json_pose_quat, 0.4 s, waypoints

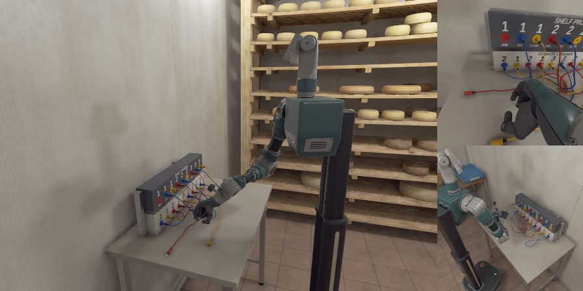R 497 -10 79, 30 40 -87, 71 -70 -7, 14, tips 17 27 106, 18 67 108, 6 44 74, -10 40 66, -21 40 59. Base. Camera 411 1027 733, -1 -96 -27, -100 1 -2
{"arm": {"position": [0.497, -0.010, 0.079], "rotation": [0.132, -0.895, -0.364, -0.222], "gripper": 0.014, "thumb": [0.017, 0.027, 0.106], "index": [0.018, 0.067, 0.108], "middle": [0.006, 0.044, 0.074], "ring": [-0.010, 0.040, 0.066], "little": [-0.021, 0.040, 0.059]}, "base": [0.000, 0.000, 0.000]}

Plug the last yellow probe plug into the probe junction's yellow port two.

{"arm": {"position": [0.451, 0.036, 0.017], "rotation": [0.148, -0.776, -0.583, -0.191]}}
